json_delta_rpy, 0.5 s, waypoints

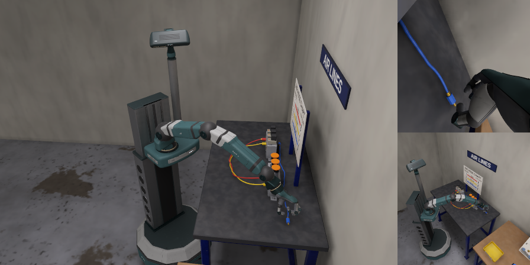R 835 166 40, 30 -32 -90, 73 68 0, 17, tips 17 24 106, 17 70 108, 6 43 74. Base. Camera 1401 -788 1190, -67 52 -53, 63 77 -5

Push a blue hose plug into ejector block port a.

{"arm": {"position": {"x": 0.6, "y": 1.5, "z": -38.5}, "rotation": {"roll": -2.1, "pitch": -1.9, "yaw": 2.5}, "thumb": {"thumb_x": 0.4, "thumb_y": -0.4, "thumb_z": -0.3}, "index": {"index_x": 0.0, "index_y": -0.1, "index_z": -0.1}, "middle": {"middle_x": 0.0, "middle_y": 0.0, "middle_z": 0.1}}}
